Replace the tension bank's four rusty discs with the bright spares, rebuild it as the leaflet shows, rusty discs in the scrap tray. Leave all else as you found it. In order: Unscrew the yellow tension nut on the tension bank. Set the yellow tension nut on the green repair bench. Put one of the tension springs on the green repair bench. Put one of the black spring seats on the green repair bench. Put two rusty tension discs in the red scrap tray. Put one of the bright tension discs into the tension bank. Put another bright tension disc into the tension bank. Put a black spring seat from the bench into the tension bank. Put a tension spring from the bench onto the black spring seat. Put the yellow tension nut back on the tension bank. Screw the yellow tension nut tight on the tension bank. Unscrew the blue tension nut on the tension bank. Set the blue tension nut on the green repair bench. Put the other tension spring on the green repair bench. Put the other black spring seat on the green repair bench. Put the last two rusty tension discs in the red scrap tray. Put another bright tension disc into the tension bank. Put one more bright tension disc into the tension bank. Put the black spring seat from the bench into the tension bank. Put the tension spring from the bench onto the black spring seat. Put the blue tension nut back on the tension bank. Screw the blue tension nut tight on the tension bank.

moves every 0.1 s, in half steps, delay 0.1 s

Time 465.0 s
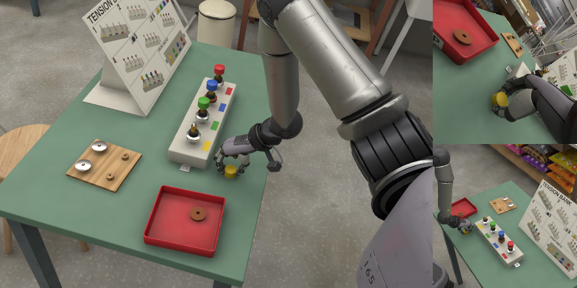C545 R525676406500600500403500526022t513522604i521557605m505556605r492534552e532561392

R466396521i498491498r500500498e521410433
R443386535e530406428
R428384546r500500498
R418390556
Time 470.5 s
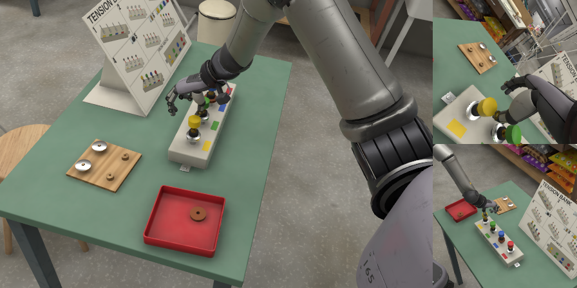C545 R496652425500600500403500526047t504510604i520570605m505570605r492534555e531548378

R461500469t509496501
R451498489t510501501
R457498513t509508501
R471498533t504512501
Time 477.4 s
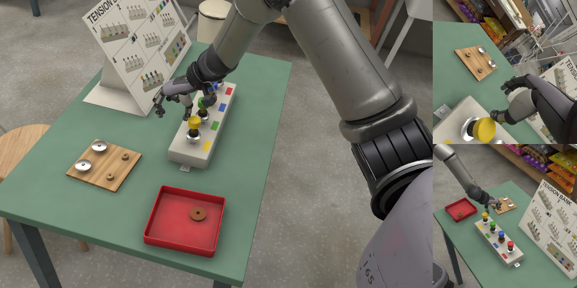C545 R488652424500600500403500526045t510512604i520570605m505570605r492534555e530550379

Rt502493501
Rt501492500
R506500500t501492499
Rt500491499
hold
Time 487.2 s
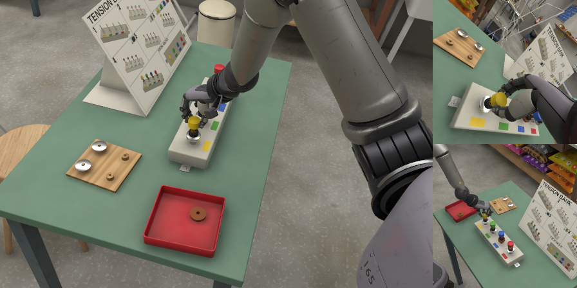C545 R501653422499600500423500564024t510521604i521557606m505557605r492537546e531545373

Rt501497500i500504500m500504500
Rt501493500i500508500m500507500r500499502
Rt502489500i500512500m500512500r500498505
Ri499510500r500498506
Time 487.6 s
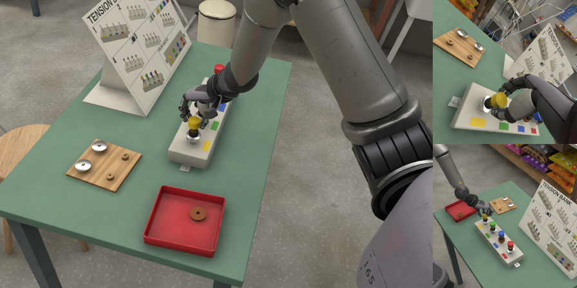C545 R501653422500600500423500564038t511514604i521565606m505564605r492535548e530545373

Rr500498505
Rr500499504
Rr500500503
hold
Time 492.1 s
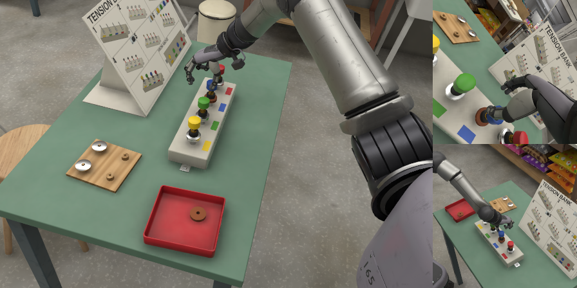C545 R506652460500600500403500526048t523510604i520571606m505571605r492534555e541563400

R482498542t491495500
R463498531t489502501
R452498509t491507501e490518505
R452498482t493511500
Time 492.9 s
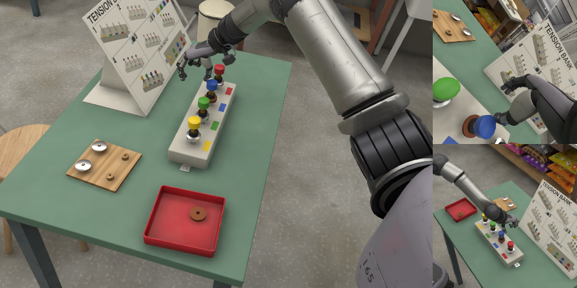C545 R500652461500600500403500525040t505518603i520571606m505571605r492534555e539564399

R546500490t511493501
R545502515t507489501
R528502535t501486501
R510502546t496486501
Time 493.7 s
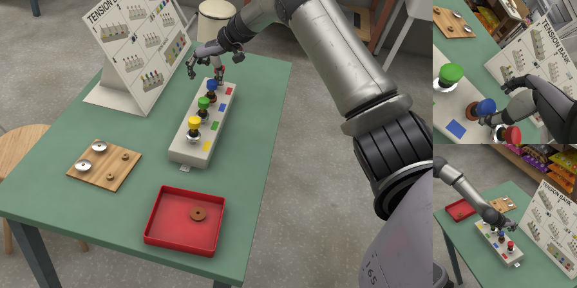C545 R504652466501600500403501526063t514495604i520571606m505571605r492534555e540568402

R465496461t493513500
R485496447t501515500
R512496450t509513501
R534498461t513507502
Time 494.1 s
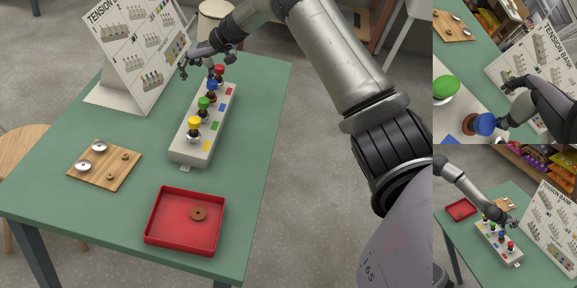C545 R500652462500600500403500525042t498516601i520571606m505571605r492534555e539564400

R546498484t516497503
R546500511t513490502
R531504535t508484502
R512504547t501482502
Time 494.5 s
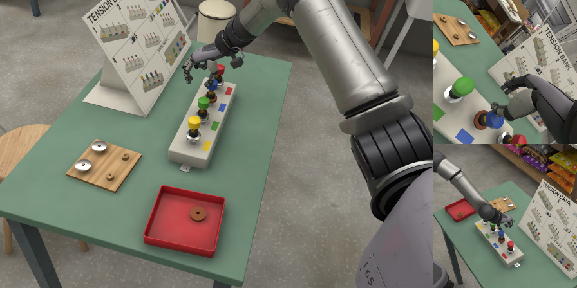C545 R505651460500600500403500525037t523521603i520571606m505571605r492534555e541563400

R488504545t496481501
R471504536t486484501
R467504517t481488501
R470502495t476493501e494500495
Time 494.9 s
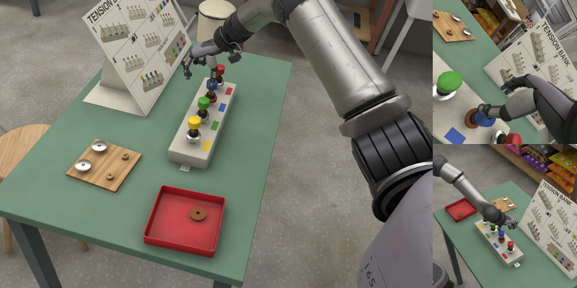C545 R501651464500600499404500527057t535501602i520571606m505571605r492534555e539568401

R486502477t473499501
R503502466t473503501
R524500466t476506500
R542502476t479507499
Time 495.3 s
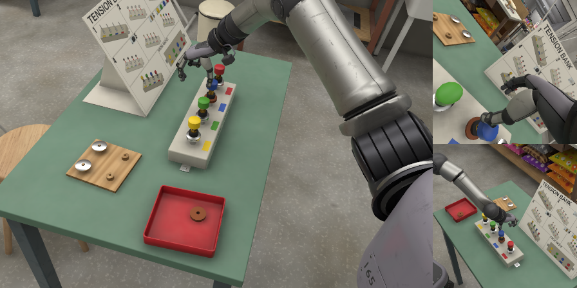C545 R500651460500600499404500527056t517503604i520571606m505571605r492534555e539564399

R547502498t482505498
R544500517t485503498
R530500523
R517500520t487504499
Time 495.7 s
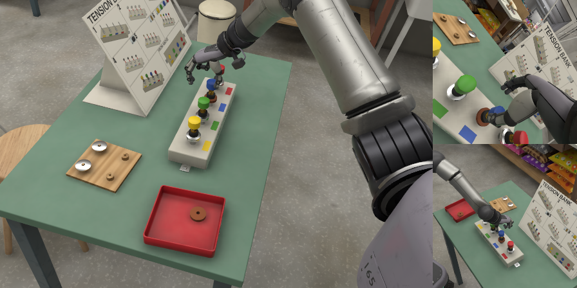C545 R507651460500600500404500527054t506504603i520571606m505571605r492534555e542562400

Rt494506500
Rt502504501
Rt508501501
Rt511501501
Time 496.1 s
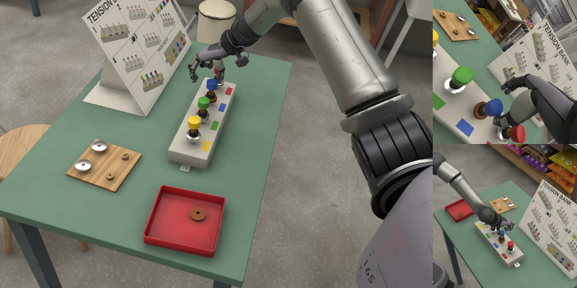C545 R507651461500600500403500526050t501508603i520571606m505571605r492534555e542563401

R497498500t512501501
R494498513t512502501
R486498525t511503501
R472498529t509504501
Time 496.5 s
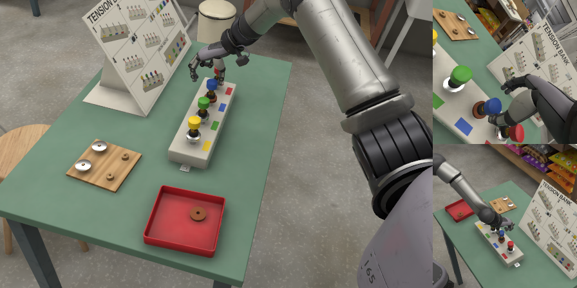C545 R507651463500600500403500526054t512504604i520571606m505571605r492534555e542564401

R458498521t506506500
R451498502t503509500
R453498481t504513500e489498491
R467496458t507514500
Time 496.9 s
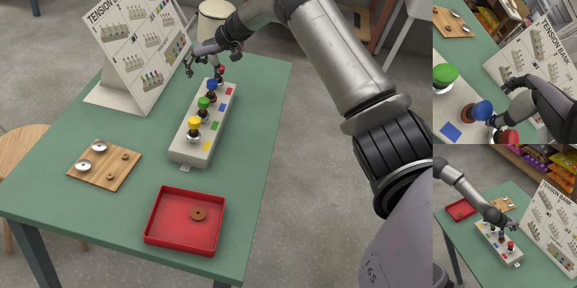C545 R502652466501600500403500525055t508503604i520571606m505571605r492534555e540568402

R489496445t511512501
R518498449t513505501
R540498466t506498501
R544500495t497494500
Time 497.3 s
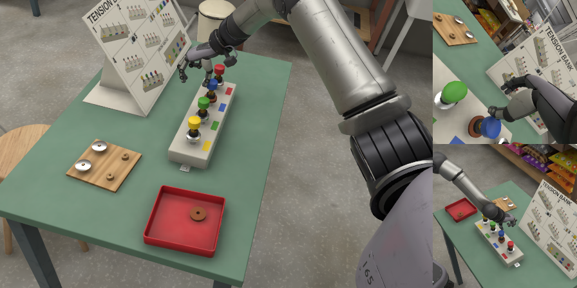C545 R502651459500600500403500525043t519515605i520571606m505571605r492534555e540562399

R538500517t494493500
R521500534t493493500
R505498544t491494500
R480500544t489498500
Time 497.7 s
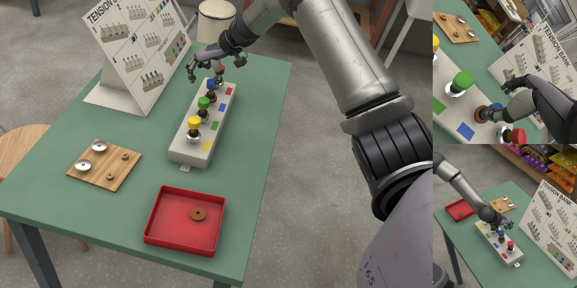C545 R506651462500600500403500526055t519503605i520571606m505571605r492534555e542564401

R461500533t488504500
R452500506t492508500e489518504
R457498479t498509500
R477496459t502508500
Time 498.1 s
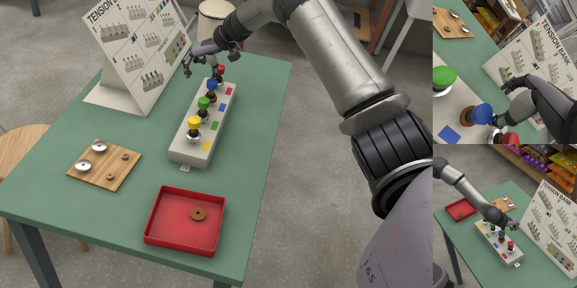C545 R501652466500600500403500526052t504506604i520571606m505571605r492534555e540567402

R498496451t506506500
R521498455t509502501
R540500466t510496501
R548502491t509491501
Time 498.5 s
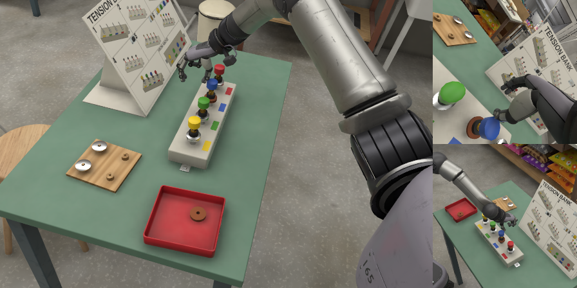C545 R501651459500600500403500525039t511519603i520571606m505571605r492534555e541562399

R547502516t505488501
R528502538t500487501
R508500546t496490500
R480500541t494496500
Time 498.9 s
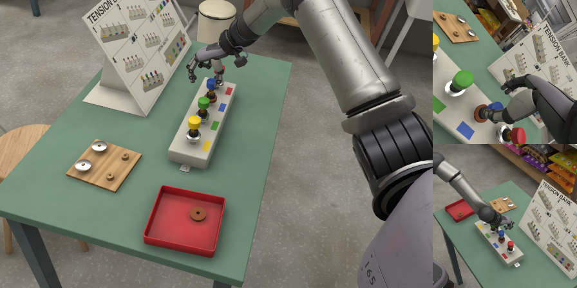C545 R507651463500600500403500526056t518502604i520571606m505571605r492534555e542564401

R461500527t494502500
R455500503t496505500e489520504
R457498479t500507500
R476498461t504507501
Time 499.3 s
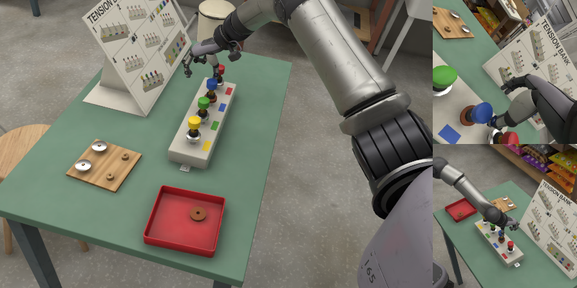C545 R501651466500600500403500526054t506504603i520571606m505571605r492534555e540567402

R496498449t507506501
R521500452t510501501
R542500467t509496501
R548500494t505494500
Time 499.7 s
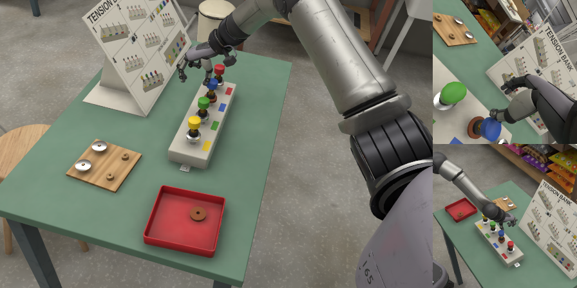C545 R501651459500600500403500526046t515512604i520571606m505571605r492534555e541562399

R544500514t501495500
R541504514t498496500
R537504506t497498500e522500511
R530504496t496500500
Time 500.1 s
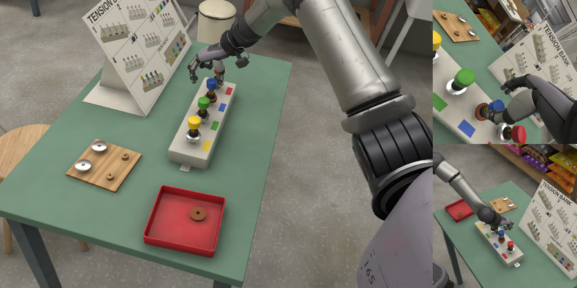C545 R508652461500600500403500526052t516507605i520571606m505571605r492534555e544562401

Rt497501500
hold
Rt499501500
R501500498
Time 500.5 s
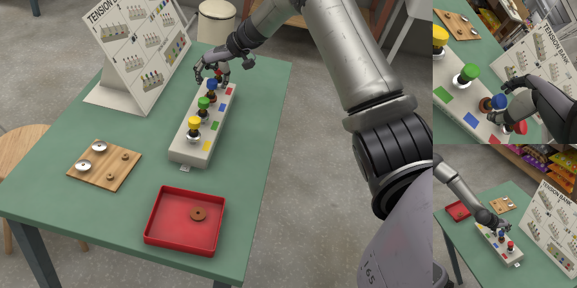C545 R511652460500600500403500526051t513507605i520571606m505571605r492534555e545561401

hold
Rt500504500i500496500m500496500
Rt500512500i500489500m500488500
Rt500512500i500489500m500488500
Rt500511500i500488500m500488500
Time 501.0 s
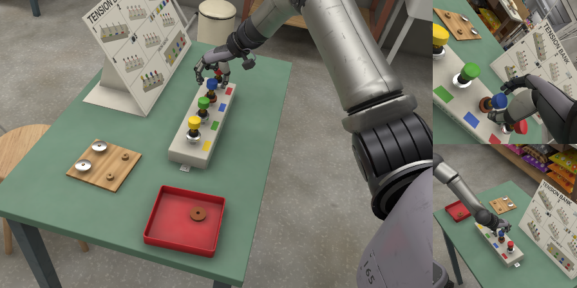C545 R511652460500600500403500526038t513514605i520564606m505564605r492534555e545561401

Rt500509500i500493500m500495500
Rt500503500i500494500m500495500
Rt500502499i500498499m500498499
Rt500508497i499495498m500495497r500500498
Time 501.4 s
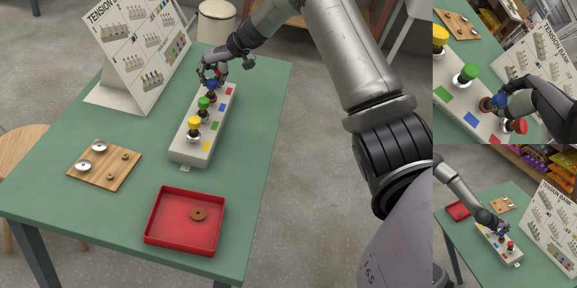C545 R511652460500600500403500526024t513520605i520556606m505557606r492534555e545561401

R500496497t501512496i499495498m500495497
R500480497t501511497m500495498r500500498
R504464495t501512498i499495499m500494499r500500498
R516460485r500500498e494472479
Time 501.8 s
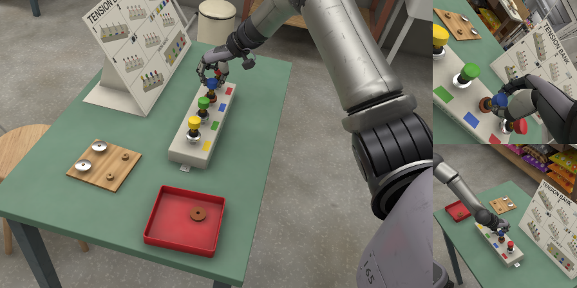C545 R511651460500600500403500526022t513521604i520555605m505556605r492534553e545560400

R533470471i499494499r500500498e491468474
R559498450e487472473
R577524432r500500498e484480476
R585544414e487484481
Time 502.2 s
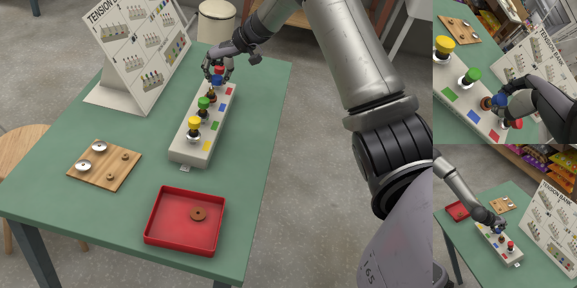C545 R516648456500600500403500526022t513521605i520555606m506556605r492534551e543555396

R579554399e498486487
R558560384r500501498e491490487
R536562375e483496486
R513568371t501513496m499493497e481506491
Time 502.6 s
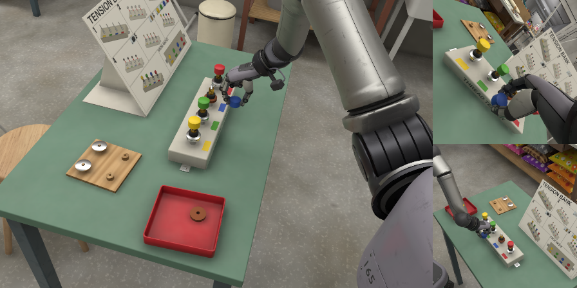C545 R528656440499600500403499526022t513521605i520555606m506556605r492535549e542553394

R500576378t501515496i499493498m499492497r500501499e485518505
R496582404t501516495i499492497m499491496
R495584432t501513496i499493498m500492497
R499574462500500500500t501512497i499494499m500493498
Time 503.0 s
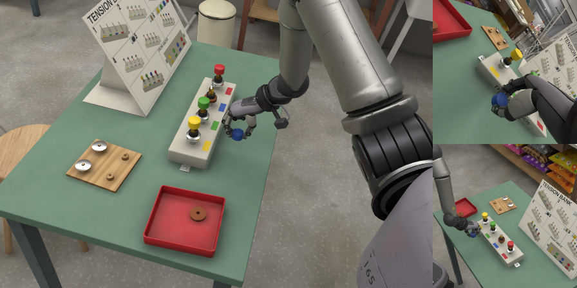C545 R528668423500600500403500526021t513521604i520555605m505556605r492536547e540557396

R499558480t500511497i500495499m500494498
R499536492
hold
hold
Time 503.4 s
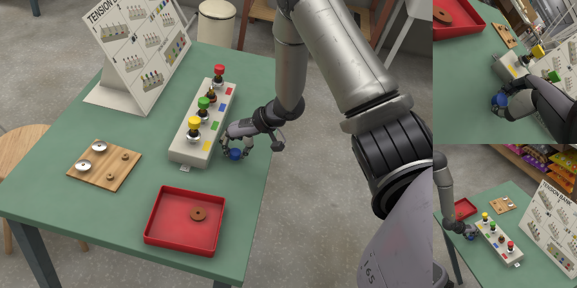C545 R528677420500600500403500526022t513521604i520555606m505556605r492536547e540563400

hold
hold
Rt501509498i499496499m500495498
Rt500503500i500499500m500498500
Rt500499500i500501500m500501500
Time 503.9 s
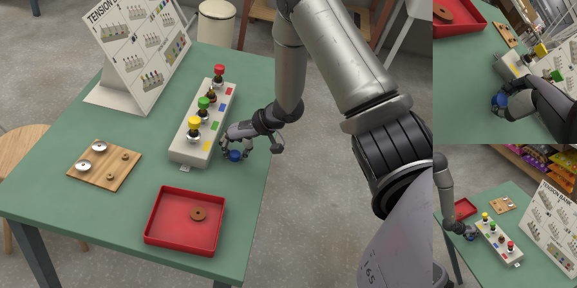C545 R528678420500600500403500526022t513521604i520555605m505556605r492536547e540563400

Rt500498500i500502500m500502500
Rt500497500i500504500m500504500
Rt500496500i500505500m500505500
Ri500507500m500505500r500499503
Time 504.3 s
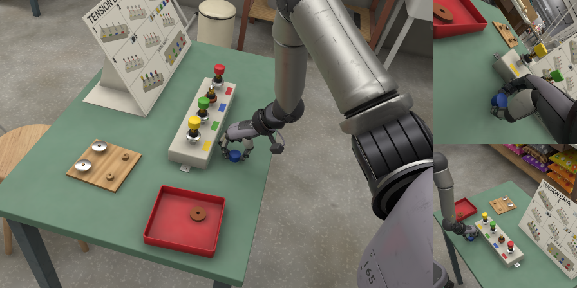C545 R528678420500600500403500526029t513517604i521559606m505560605r492536547e540563400

Rt500498500r500499504
Ri499503500r500499504
Rr500499505
R501494498
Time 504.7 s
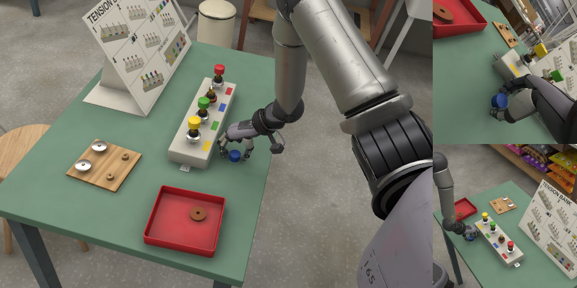C545 R528678420500600500403500526035t512515604i520563606m505563605r492534552e540563400

R501476498r500499503
R500452500
R502420513
R504398532
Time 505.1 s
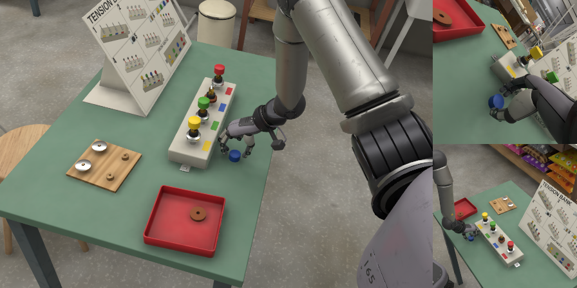C545 R528672420500600500403500526036t512515604i520564606m505563605r492534555e540559396

R507394562
R508404592
R504422615
R491434627e505510512
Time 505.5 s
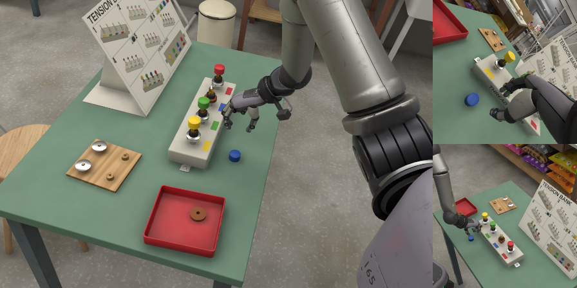C545 R529657432499600500403499526036t512515604i520564606m505563605r492533555e540552391

R466440624e498522517
R440444615e490528518
R419456602e481538518
R408474587e479546521
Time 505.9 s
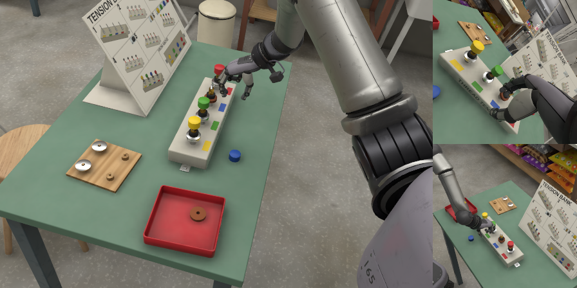C545 R522649451500600500403500525036t512515604i520564606m505563605r492533555e539555393

R422508565e484556528
R444540544e494556532
R470558522
R487558509
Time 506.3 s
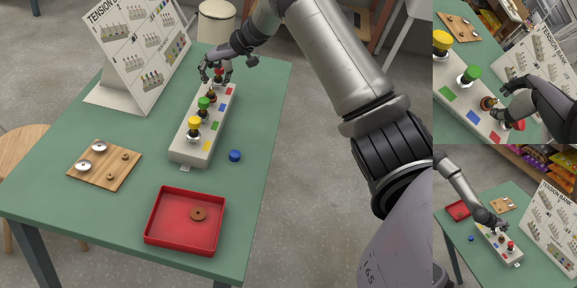C545 R511652460500600500403500526036t512515604i520564606m505563605r492533555e537564398

R496540502
R498522499
hold
hold
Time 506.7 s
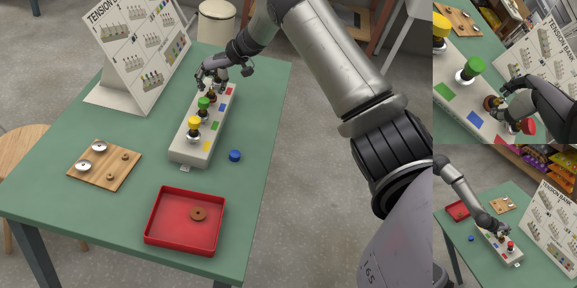C545 R511658460500600500403500526036t512515604i520564606m505563605r492533555e537567400

hold
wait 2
Rt500504500i500495500m501496500
Rt500505500i500494500m501495500
Rt500505500i500494500m500495500
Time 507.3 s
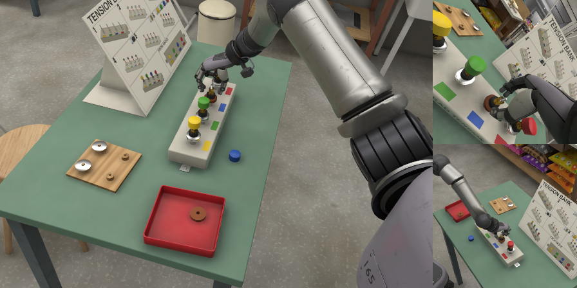C545 R511658460500600500403500526030t513518604i520560606m506560605r492533555e537567400

Rt500504500i500494500m500494500
Rt500504500i500494500m500495500
Rt500504500i500494500m500494500
Rt500504500i500493500m500494500
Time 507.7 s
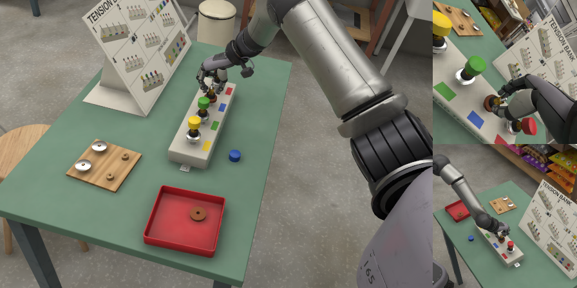C545 R511658460500600500403500526018t513522604i520553606m505554606r492533555e537567400

Rt500504500m500494500
Rt500504500
Rt500505500
Rt500502499i500497499
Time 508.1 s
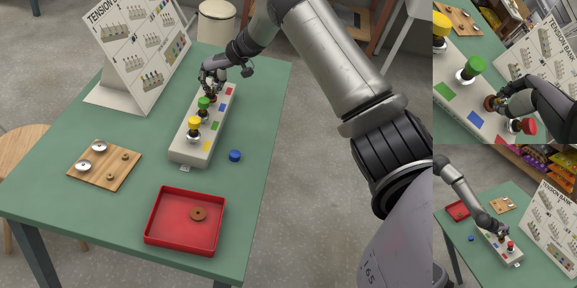C545 R511658460500600500403500526010t513526605i520549606m505549606r492533555e537567400

Rt500505498i500495498m500496498r500500499
R500496497t501508497i499494498m499495497r500500497
R500478497
R500456497t501506499i499498500m500497499
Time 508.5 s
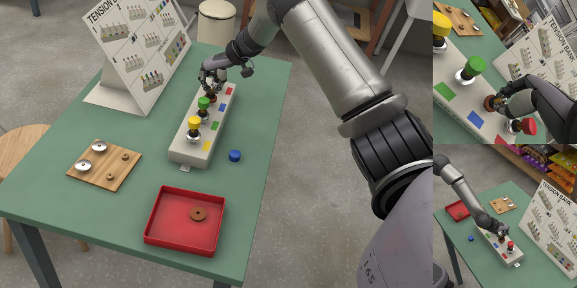C545 R511657460500600500403500526008t513527604i520546605m505548605r492534553e537567400

R500434497r500500498
R502426494i500497499r500500498
R512440484
R523466467
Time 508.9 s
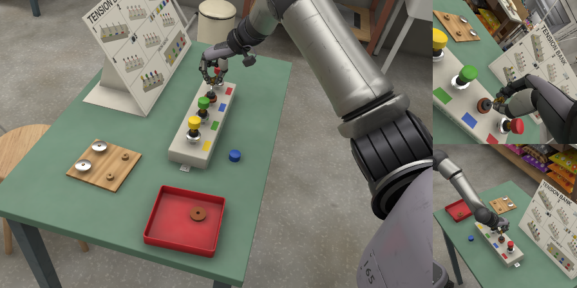C545 R511648460500600500403500526008t513526604i520546606m506548605r492534551e536561396

R540506445r500501499e512464484
R554540422e519468490
R567564407e527476499
R572578401
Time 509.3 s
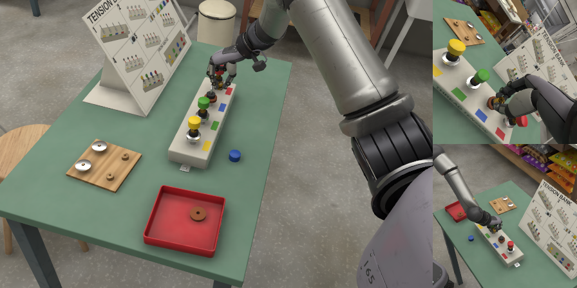C545 R518651450499600500403499526008t513526604i520546605m506548605r492534550e538556394

R572588401
R566596406
R551598425
R536594446
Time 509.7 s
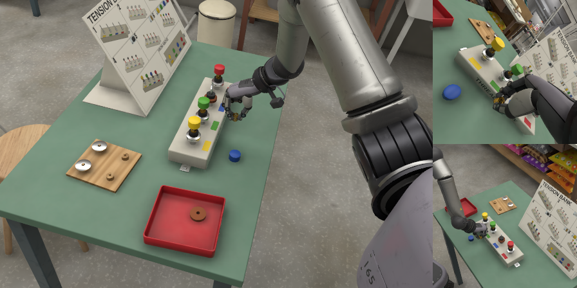C545 R529665436499600500403499526008t513526604i520546605m506548605r492535550e542558397

R522580469
R512562484
R504538493
hold
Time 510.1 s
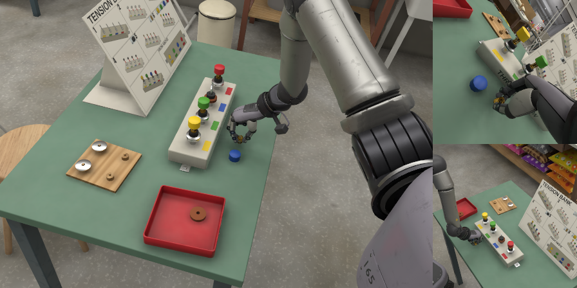C545 R531677432500600500403500526008t513526604i520546605m506548605r492535550e544565403

hold
hold
hold
Rt501504499i499498499
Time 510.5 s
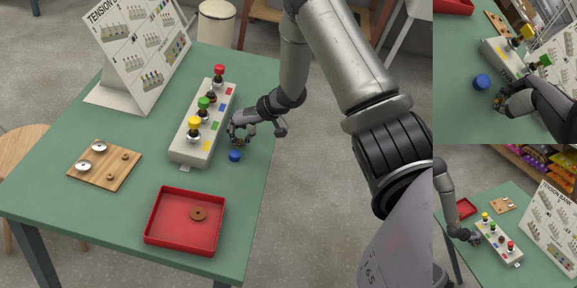C545 R531677432500600500403500526008t513526604i520546605m506548605r492535550e544565403

Rt500501500i500499500m500499500
Rt500499500i500501500m500501500
Rt500498500i500502500m500502500
Rt500497500i500504500m500504500
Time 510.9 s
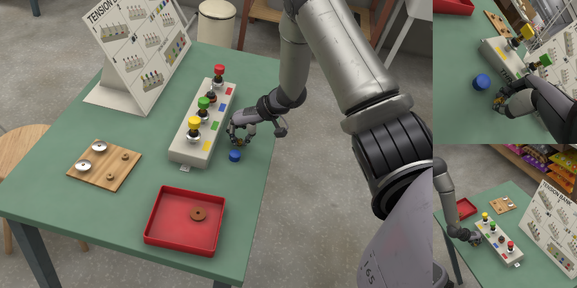C545 R531677432500600500403500526011t513525605i520547605m506549606r492535550e544565403

Rt500496500i500505500m500505500
Rt500489500i500514500m500513500r500500503
Rt500492500i500513500r500499504
Rt500495500r500499504
